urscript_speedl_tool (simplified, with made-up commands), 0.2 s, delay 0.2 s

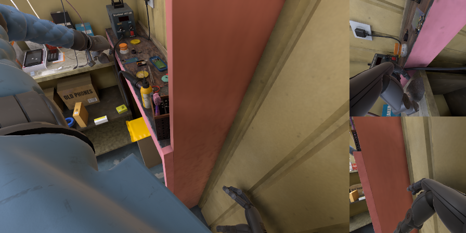R 161 594 119, -67 60 45, 33 -31 89, 96, tips 17 -13 122, 29 106 123, 6 107 125, -18 107 121. L -361 410 765, -39 76 51, -70 12 -71, 41, tips 17 -7 124, 27 -85 125, 6 -44 75, -13 -40 67. Camera 1386, 0 76 65, 100 0 0

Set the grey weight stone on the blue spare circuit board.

right: speedl(in_tool([-0.001, 0.001, 0.000, 0.00, 0.00, 0.00]), a=5)
right: rq_move(0)
right: set_thumb([0.000, 0.000, 0.000])
right: set_index([0.000, 0.000, 0.000])
right: set_middle([0.000, 0.000, 0.000])
right: set_ring([0.000, 0.000, 0.000])
left: speedl(in_tool([0.003, 0.001, 0.005, 0.00, 0.00, 0.00]), a=5)
left: rq_move(141)
left: set_thumb([0.000, 0.000, 0.000])
left: set_index([0.000, 0.000, 0.000])
left: set_middle([0.000, 0.000, 0.000])
left: set_ring([0.000, 0.000, 0.000])
